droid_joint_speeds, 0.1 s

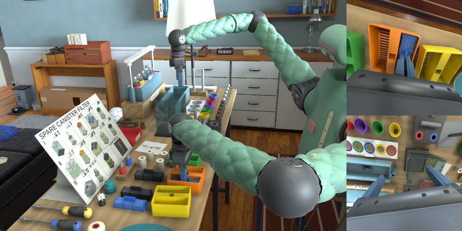R joints -16 121 26 111 -61 85 -149, 641 -476 247, 0 0 -100, 0 100 0, 110. L joints 106 39 -103 114 -80 82 -126, 683 84 53, -1 0 -100, 33 94 0, 4. Torso joints 594. Base. Camera 755 1066 717, -4 -92 -39, -100 7 -5

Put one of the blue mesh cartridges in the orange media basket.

[0.00, 0.00, 0.00, 0.00, 0.00, 0.00, 0.00, 0.00, -0.04, 0.00, -0.02, 0.01, -0.05, -0.03, 0.01, 1.00, 0.000, 0.000, 0.000, 0.00]
